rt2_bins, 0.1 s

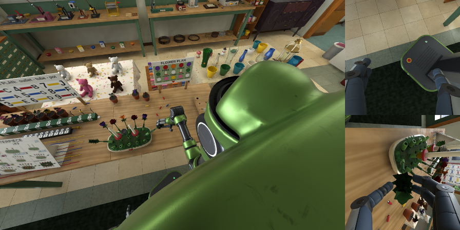R 466 -264 1000, 51 56 -66, 41 52 75, 38, tips 0 -28 145, 12 29 147, -12 26 146. L 159 230 706, 30 -34 -89, -78 -62 -3, 126, tips 0 75 145, 12 -74 147, -12 -74 147. Base. Head -42 57. Camera 99 -62 1811, 40 -35 -85, -67 -75 0

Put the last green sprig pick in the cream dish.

0 129 129 127 128 128 128 207 128 128 128 128 128 128 128 128 128 128 128 128 128 128 128 0 128 128 128 128 128 128 128 128 128 128 128 128 128 128
